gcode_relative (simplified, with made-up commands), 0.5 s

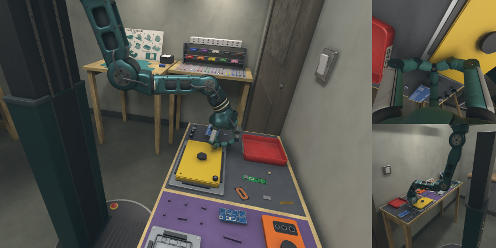R 476 96 871, -1 -1 -100, -100 -3 1, 11, tips 0 -14 136, 12 7 136, -12 7 136. Base. Camera 463 -559 1305, -16 86 -48, 98 21 6

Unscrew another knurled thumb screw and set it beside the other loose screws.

G91 G1 X1.6 Y-0.2 Z1.6 A0.0 B0.0 C0.2 S0.0
M100 (index) -0.6 -0.5 -0.9
